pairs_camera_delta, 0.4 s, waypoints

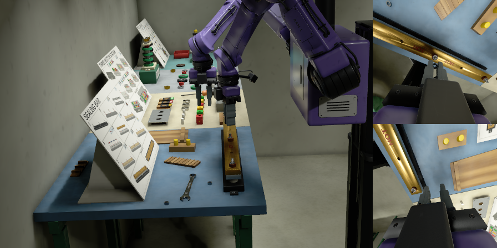R 65 -79 1861, 6 95 31, -99 2 14, 26. L 141 -10 1673, 6 95 31, -21 -29 93, 12. Base. Camera 655, -6 -95 -31

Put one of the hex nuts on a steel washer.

R: position x=+0 y=+0 z=+0 | L: position x=+1 y=+23 z=+8 rotation rx=+0.5 ry=+0.0 rz=+0.0 grip=-3 | base forward=+0 left=+0 turn_left=+0.0
